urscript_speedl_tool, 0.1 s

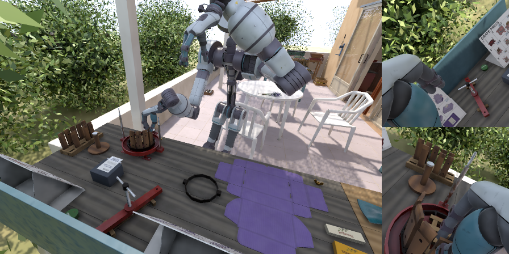R -241 554 942, -11 99 -10, -90 -6 42, 5, tips 21 44 153, 30 68 155, 6 70 154. L 22 109 752, 0 100 0, 66 0 75, 119, tips 21 14 152, 30 -130 154, 6 -130 154. Base. Camera 743, 2 49 87, 100 -4 0

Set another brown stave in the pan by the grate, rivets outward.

speedl(in_tool([0.008, 0.005, -0.013, 0.00, 0.00, 0.00]), a=5) # right
rq_move(242) # right
set_thumb([-0.002, -0.012, 0.005]) # right
set_index([0.000, 0.000, 0.000]) # right
set_middle([0.000, 0.000, 0.000]) # right
speedl(in_tool([0.000, 0.000, 0.000, 0.00, 0.00, 0.00]), a=5) # left
rq_move(0) # left
set_thumb([0.000, 0.000, 0.000]) # left
set_index([0.000, 0.000, 0.000]) # left
set_middle([0.000, 0.000, 0.000]) # left
set_base([0.000, 0.000, 0.00])
